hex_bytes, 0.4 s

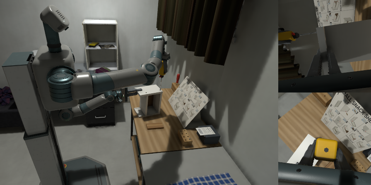R 207 507 1252, 25 93 28, 75 0 -66, 42. L 39 692 1237, 93 -1 36, 1 100 0, 16. Base. Camera 909, 2 50 87, 100 -4 0

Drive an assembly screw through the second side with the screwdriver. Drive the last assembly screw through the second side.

7C780287D800800800C058027FC7FB800800800FFF800800800
